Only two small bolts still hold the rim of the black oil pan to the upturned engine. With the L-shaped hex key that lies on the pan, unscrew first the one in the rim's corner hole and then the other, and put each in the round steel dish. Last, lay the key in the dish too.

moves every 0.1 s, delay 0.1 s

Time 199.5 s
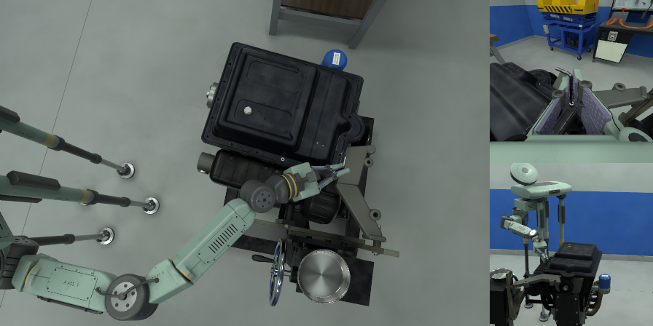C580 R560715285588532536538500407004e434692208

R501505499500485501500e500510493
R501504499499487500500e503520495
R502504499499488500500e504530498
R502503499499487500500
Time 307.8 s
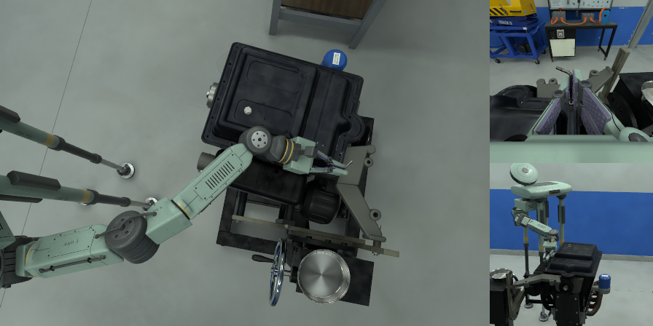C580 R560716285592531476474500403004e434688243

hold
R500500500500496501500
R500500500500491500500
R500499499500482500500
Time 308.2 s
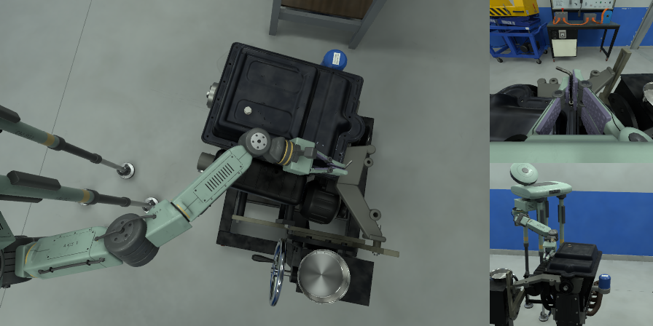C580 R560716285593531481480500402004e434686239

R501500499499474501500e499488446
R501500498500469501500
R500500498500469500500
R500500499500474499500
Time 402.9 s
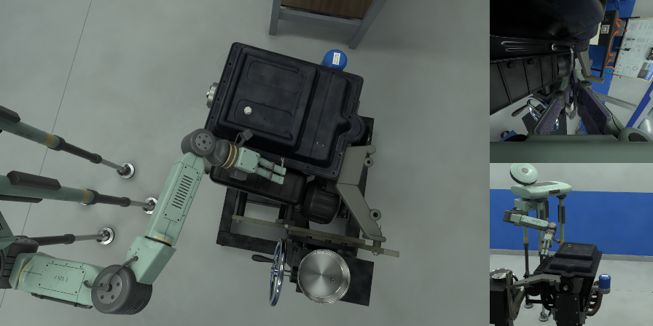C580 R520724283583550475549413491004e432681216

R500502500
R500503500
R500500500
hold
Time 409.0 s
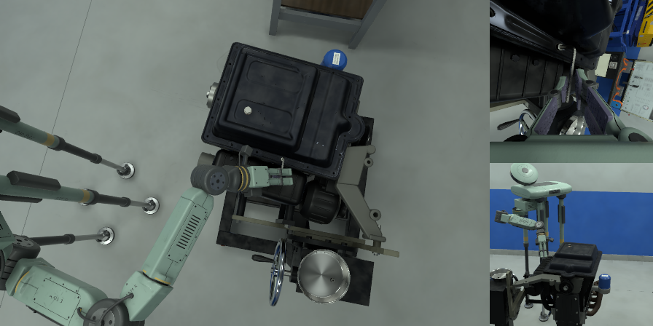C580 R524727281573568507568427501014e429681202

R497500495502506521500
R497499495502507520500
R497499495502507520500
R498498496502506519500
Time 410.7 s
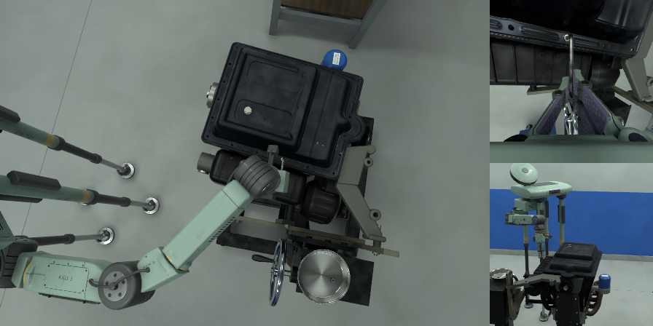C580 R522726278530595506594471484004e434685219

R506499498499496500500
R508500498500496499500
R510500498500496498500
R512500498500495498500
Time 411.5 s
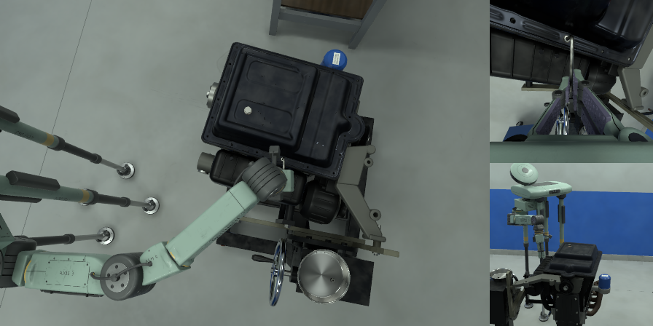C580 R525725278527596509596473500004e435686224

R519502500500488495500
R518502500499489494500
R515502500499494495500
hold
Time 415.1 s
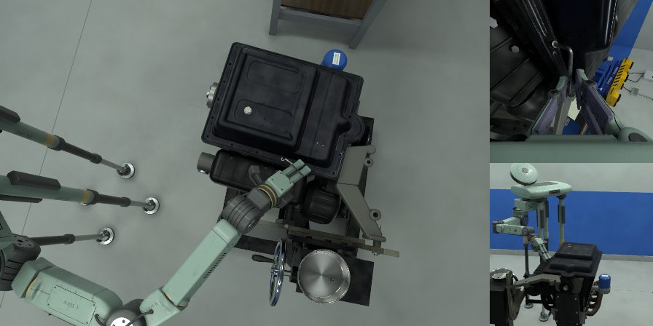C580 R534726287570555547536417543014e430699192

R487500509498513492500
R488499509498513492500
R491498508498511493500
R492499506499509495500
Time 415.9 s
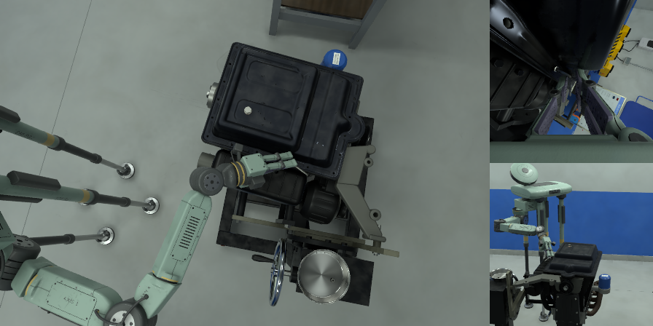C580 R527725292586543525532413538014e432699196

hold
hold
hold
hold
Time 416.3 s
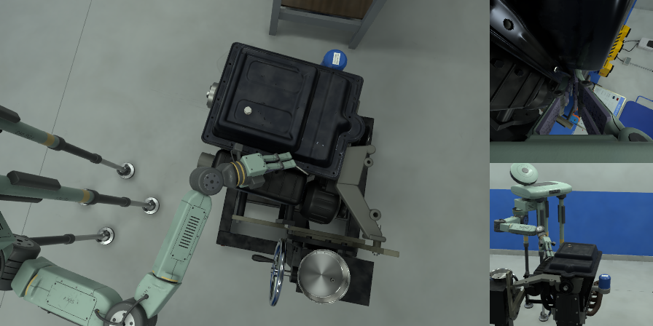C580 R527725292586543526532413538005e432699196

hold
hold
hold
hold
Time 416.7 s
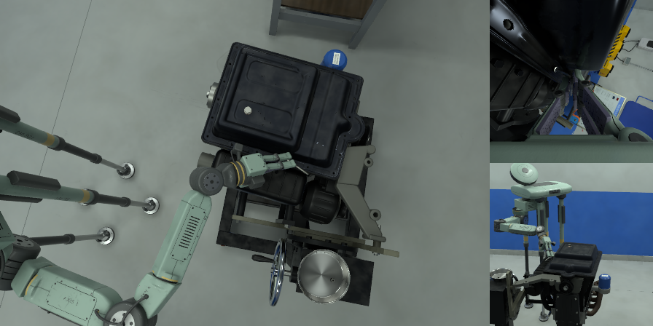C580 R527725292586543526532413538004e432699196

R501499499
R501497499
R501495499
R500491499501501500500
R500489497506505499500
R499487497512510499500
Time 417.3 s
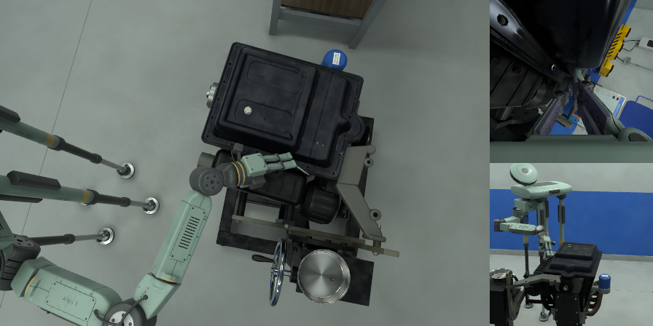C580 R527723292587543525533413536004e432698196

R498486496518516498500
R497485497522521498500
R496488499525524497500
R496490501526525497500e508508525
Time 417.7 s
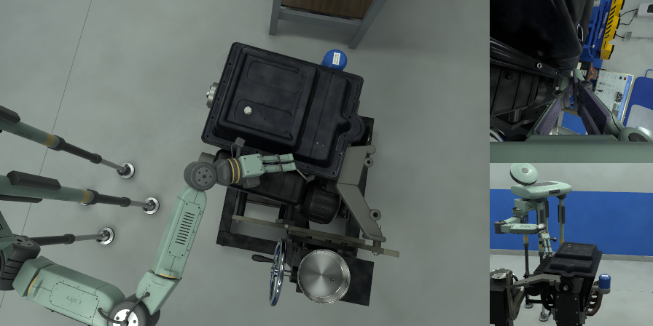C580 R526717290593535513535406502004e434705200

R496491501528525497500e506491526
R496490501527525497500e504478528
R496491501527525498500e503474532
R496493502528526498500e502474537
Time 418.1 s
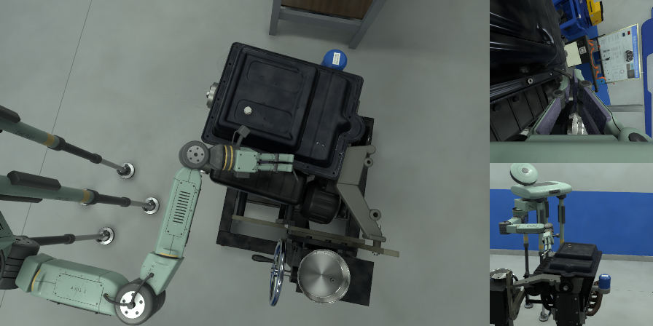C580 R524713290595529491522414455004e436698212

R497495503527525498500e500477537
R498497505527526497500e498479541
R499498506527525498500e497485540
R499499506528525498500e496489539
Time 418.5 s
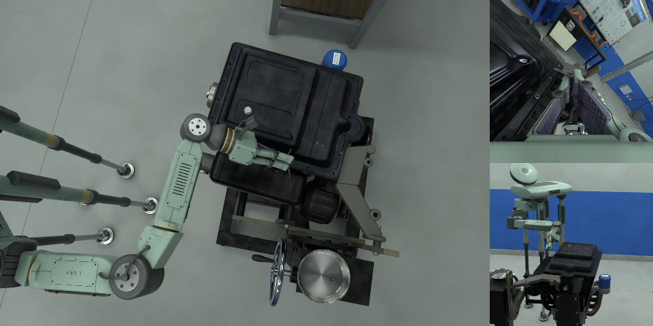C580 R523711292589533468495439421004e436690229

R499500506528525497500e497499538
R499500507527524497500e497503537
R499501507526523498500e495500535
R500501506523521498500
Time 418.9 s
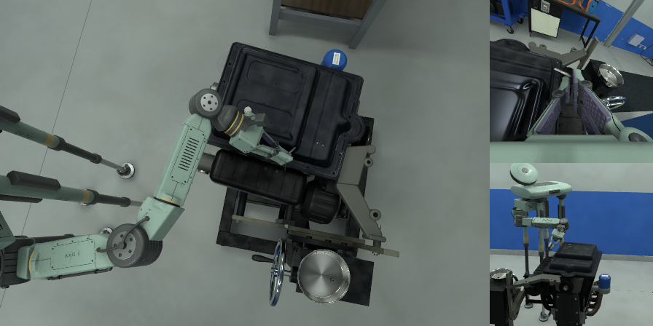C580 R523711294576546454461475411004e434689244

R500503505518517498500
R500507505513512498500
R501507504508507499500
R501505503504504499500
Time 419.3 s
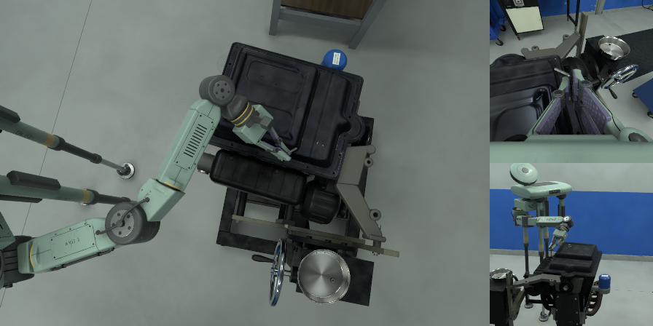C580 R523713297566556450441498419004e433691253

hold
R500501500
hold
hold
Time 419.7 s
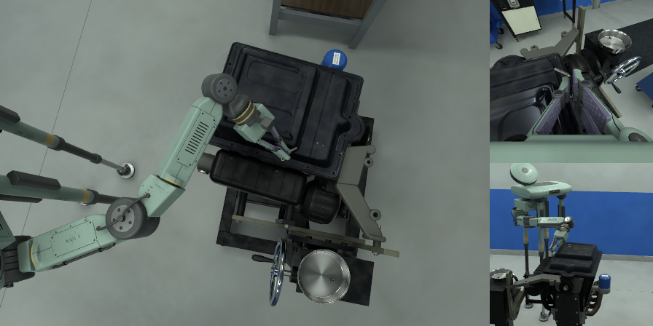C580 R523714297566556450439500421004e433692254

hold
R500501500
R500503500500501500500
R500503500
R500503500
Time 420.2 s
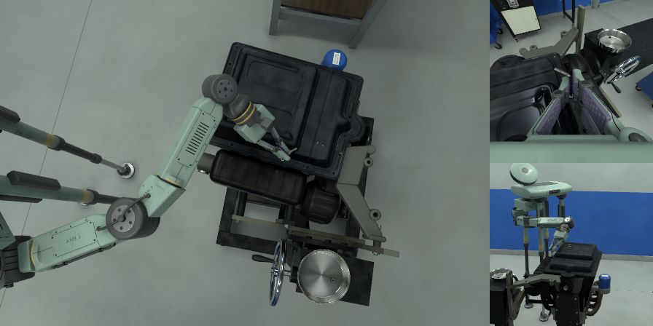C580 R523715297565556449439500421004e433692254

R499503500
hold
R500502500
R500502500
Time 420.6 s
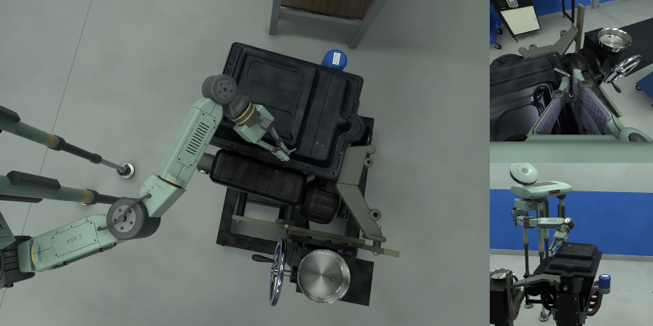C580 R523716297565556449439500421004e433693254

R500503500
R500502500
R500502500
hold
R500500500
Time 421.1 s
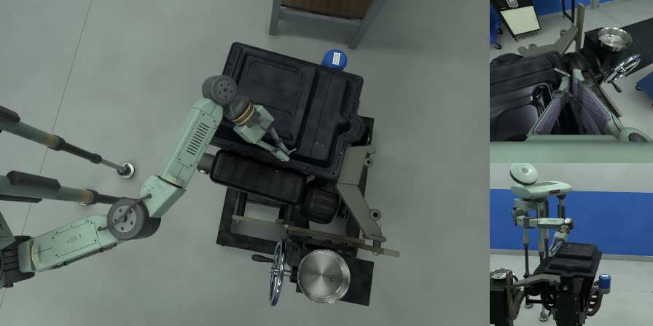C580 R523716297565556449439500421004e433693254

hold
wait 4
R501500499501496502500
R501500499502490502500
R501500498501484502500
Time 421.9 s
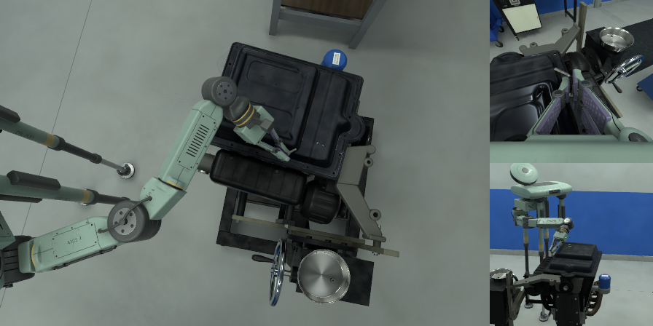C580 R523716297568558454444500417004e434692249

R500500498500479501500
R500500498500475500500
R500500498500473500500
R500500498500472500500
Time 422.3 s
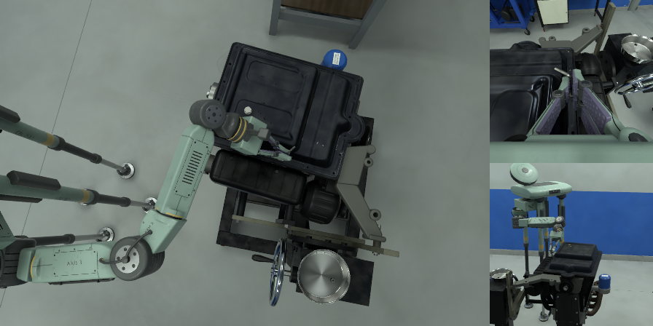C580 R523716296579558481476500403004e436691227

R500500498500472500500
R500500498500472500500
R500500498500473500500
R500500498500476500500
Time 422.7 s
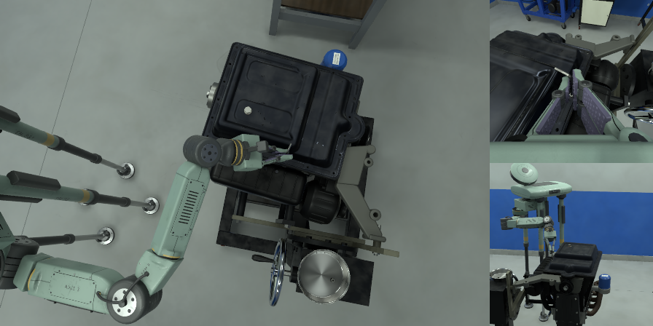C580 R523716295580558515517501401004e434695206

R501500498500480500500
R501500499500486500500
R500500499500491500500
hold
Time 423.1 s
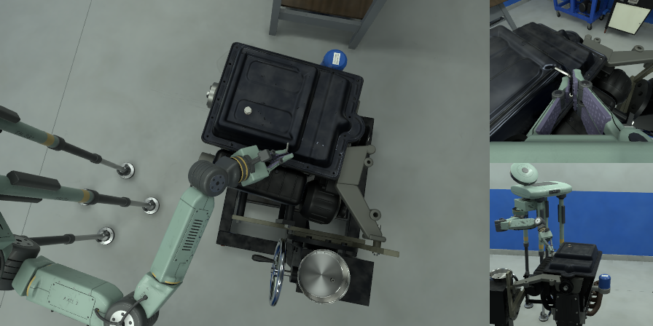C580 R523716295575558533539501408004e432698198

R500499500499499500500
hold
R500500500500500500500
hold
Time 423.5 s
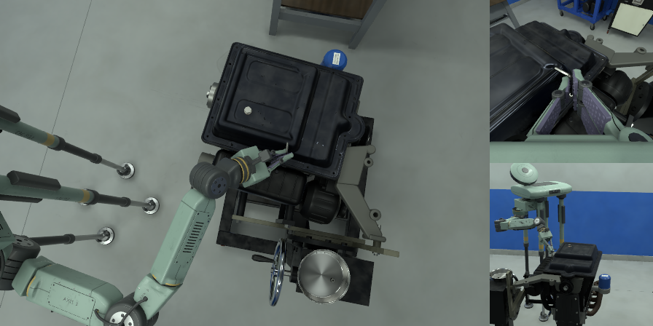C580 R523716295574558533540501408004e432698198

R500500499500499500500
R500499499500495500500
R501499499500490500500
R501500499500483500500
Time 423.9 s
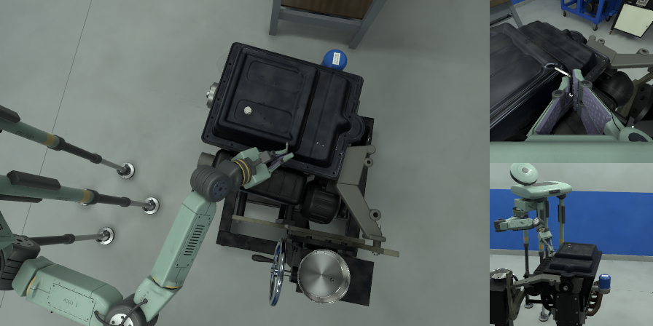C580 R523716294571558539547501412004e432699196

R501500498500477500500
R501500498500474499500
R502500498500472499500
R502500498500472499500
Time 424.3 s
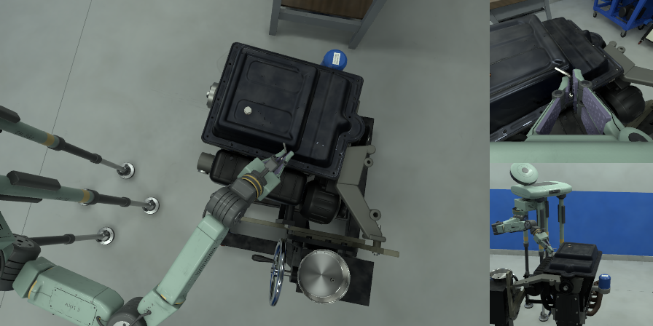C580 R524716294552558562576502435004e431706193

R503500499500472499500
R503500499499473499500
R502500499499474498500
R502500500500479498500
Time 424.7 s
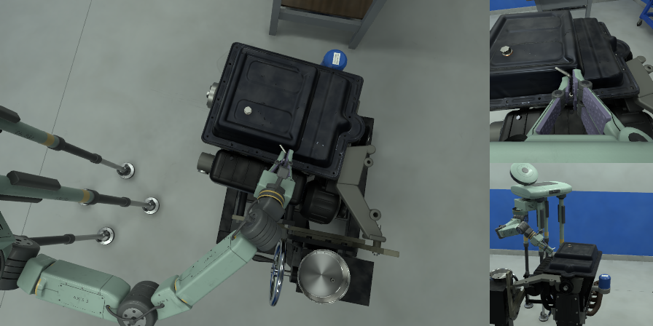C580 R525716293523558578595502470004e435710204

R502500500500483499500
R502500500500487499500
R501500500500491498500
R500500500500495499500
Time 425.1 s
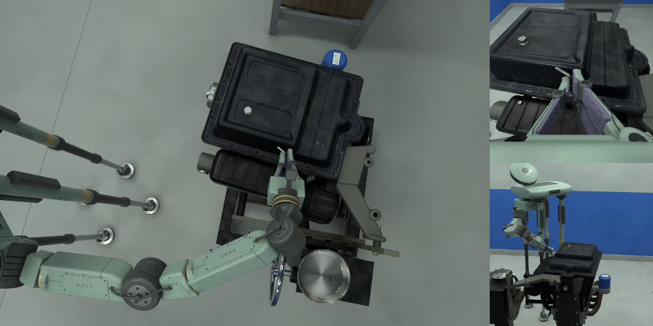C580 R525716293507557582600501490004e438706217

hold
hold
hold
R500495501
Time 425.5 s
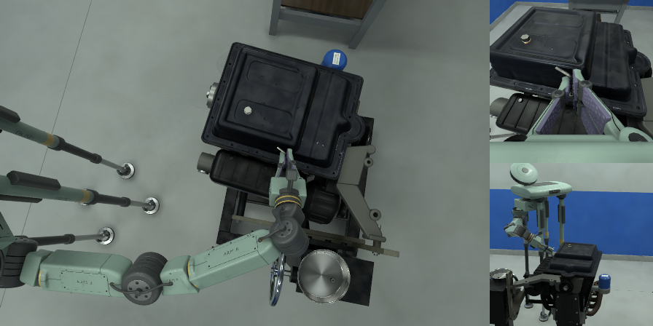C580 R525716293506557582600501492004e438705218

R501492501500502499500
R500492501500509499500
R499496499500517500500
R499498499500525500500
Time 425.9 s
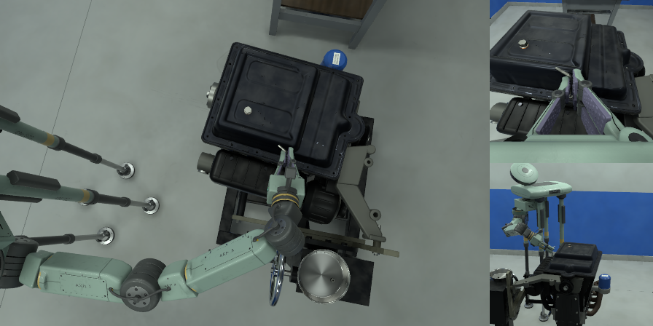C580 R525713293517558580598500479004e436707210

R498499501500531500500
R496500502500534500500e487491461
R495500502501535501500e489479474
R496500503501534501500e494474491
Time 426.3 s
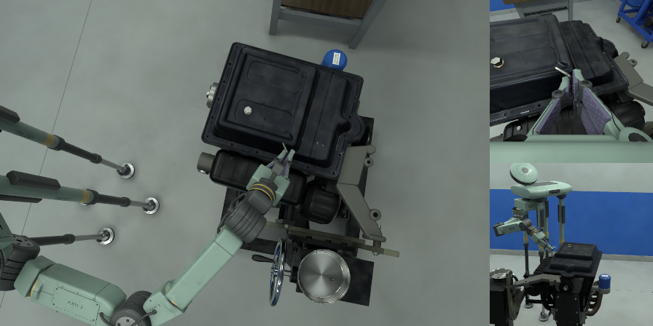C580 R524713294552558563577500436004e431703194

R497500503500534501500e499474506
R498499502500534501500
R499500503500540501500
R500500504500547500500
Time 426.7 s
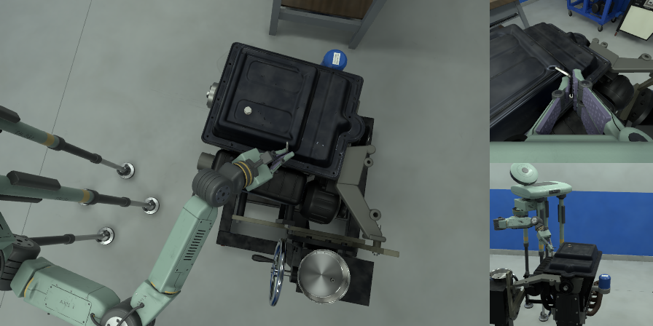C580 R523714295576559529535501406004e432693200

R501499504499552500500
R501499503499553500500
R500498504499548500500
R499499504499539500500
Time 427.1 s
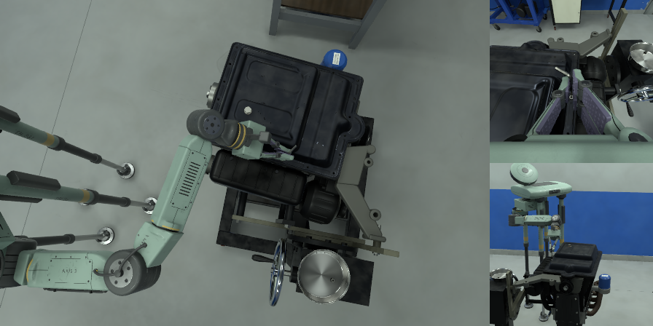C580 R524713296576558471463500407004e435687235

R498500502500528500500
R498502500500516500500
R499502499500507500500
R499502500
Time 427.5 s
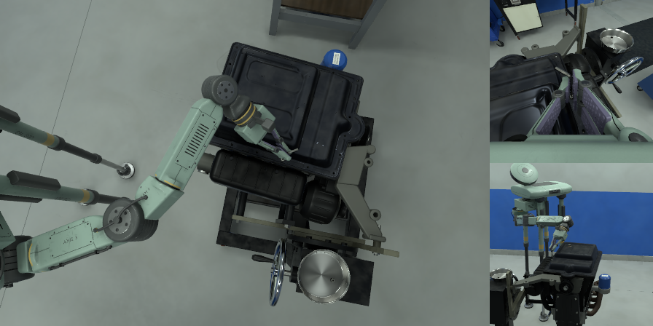C580 R524713297565558451439501420004e432689254

R500501501500501501500
R500501500
hold
R500502500
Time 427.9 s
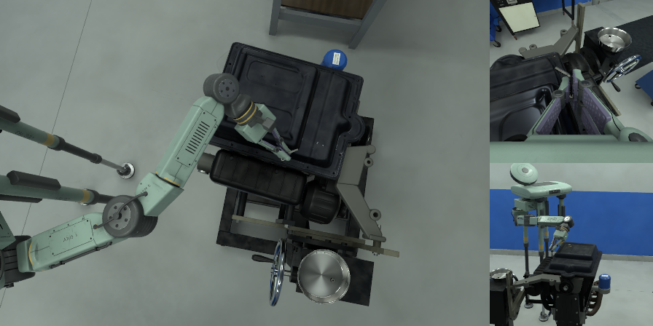C580 R524714297564558450439500421004e432689255

R500504500
R499505500
R500504500
R500504500
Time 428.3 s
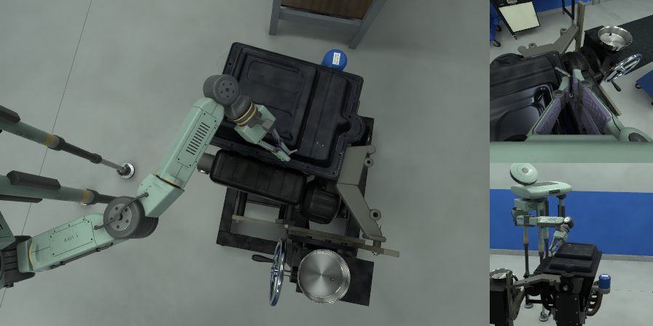C580 R524715297564558450439500421004e432690254

R500504500
R500503500
hold
hold
R500501500500496501500
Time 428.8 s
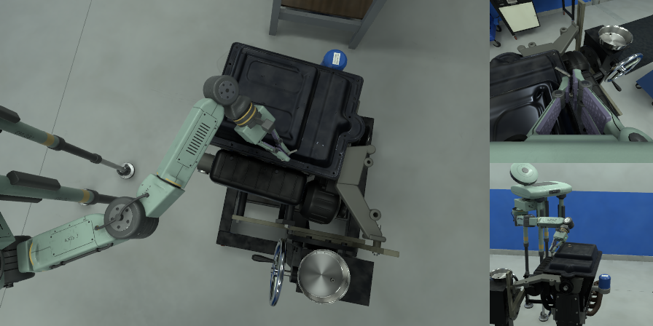C580 R523716297564558450439500421004e432690254

R500500499500490501500
R500500498501483501500
R500500498501478500500
R500500498500474500500
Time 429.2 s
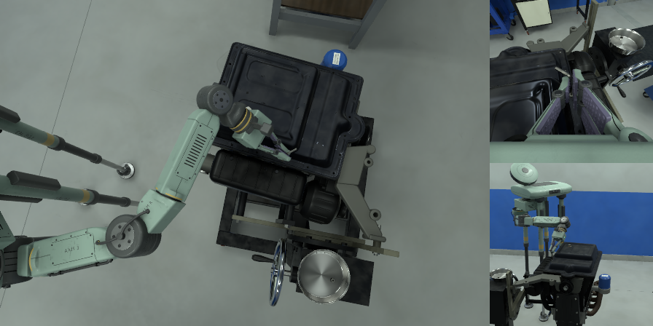C580 R523716296574559466458501409004e435688238

R500500498499471500500
R500500498500469500500
R500500497500469500500
R500500498500469500500
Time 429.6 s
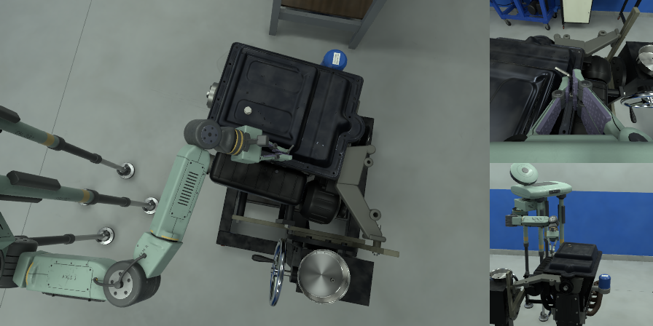C580 R523716295581559501501501400004e434689214

R501500498499469500500
R501500498499469500500
R501500498500469500500
R501500498500469500500
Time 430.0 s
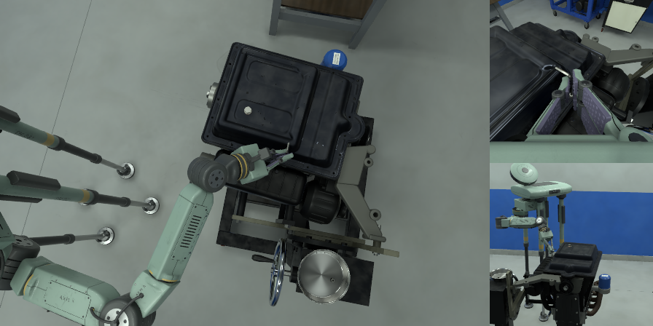C580 R523716295572559537545501411004e431694197

R502500498500469500500e499524486
R502500498500470500500
R502500499500470499500
R503500499500470499500
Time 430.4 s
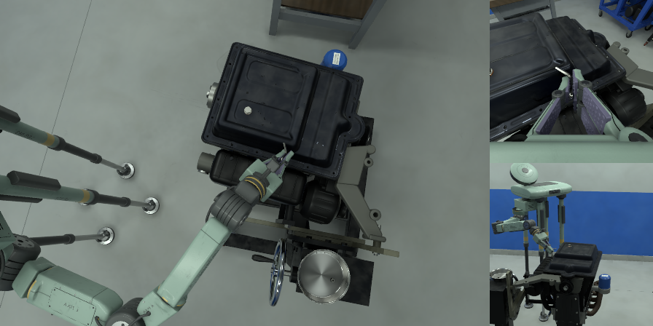C580 R524716294549559565579502439004e431705194

R503500499500470499500
R503500499500471498500
R503500500500473498500
R502500500500479498500
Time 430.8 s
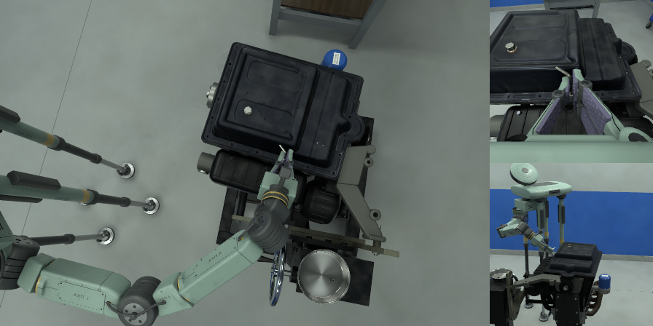C580 R525716293517558579597502478004e436708209

R501499501500485498500
R501495501500492499500
R501492501500499499500
R500492500499509499500
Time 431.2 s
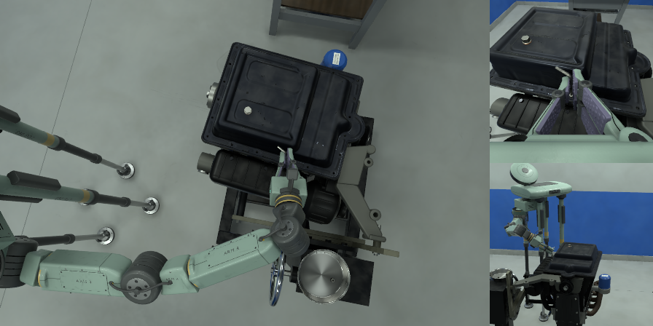C580 R525714294506558581600501491004e438703219

R499496499499518500500
R498498500500526500500
R498499501500531500500
R497499501500534500500
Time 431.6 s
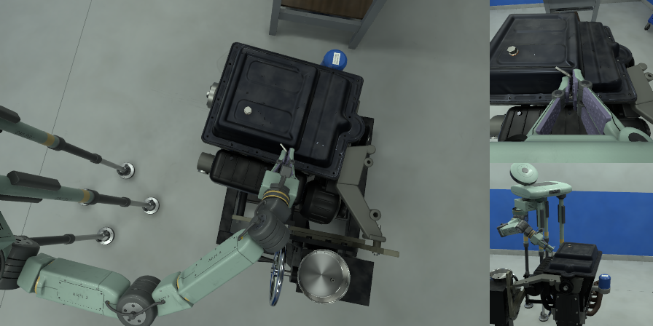C580 R525713294535559573590501457004e434706199

R496500502500534500500
R496501502500533500500
R497501502500532501500e497472505
R498500502500534501500e503480519
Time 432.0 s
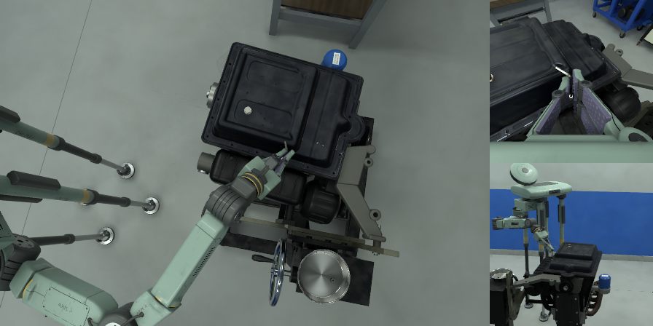C580 R524714294565559549560500420004e430693194

R499500503500540501500
R500499504500545500500
R500498504500549499500
R501499503500551500500
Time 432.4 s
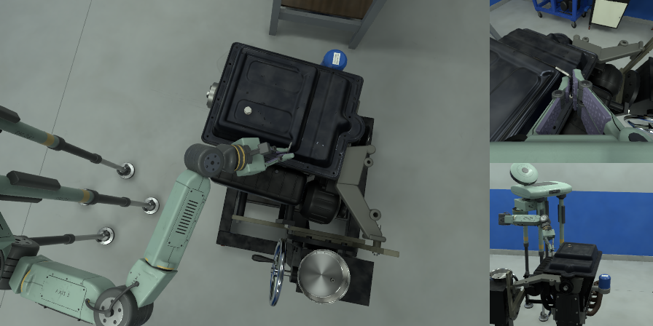C580 R524714296581559502502501400004e433684214

R500499504499549500500
R498499504499542500500
R498500503499531500500
R498502500500518501500
